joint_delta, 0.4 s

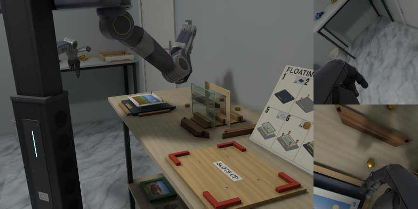R joints 36 55 -40 69 45 -115 71, 518 -251 152, -33 65 -68, 33 -60 -73, 24, tips 15 27 124, 24 67 125, 7 67 125, -10 40 66, -22 39 60. L joints 42 62 -51 48 25 -63 31, 664 467 113, 0 0 -100, -83 -56 0, 25, tips 15 -19 125, 15 -75 126, 6 -43 74, -10 -40 66, -22 -39 60. Torso joints 633. Base. Camera -875 -806 463, 87 41 -28, 41 -91 -5

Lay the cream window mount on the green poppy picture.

R735525362715570541484500t500500500i500500500m500500500r500500500l500500500 L499501500500500500500499t500500500i500500500m500500500r500500500l500500500 B500500500
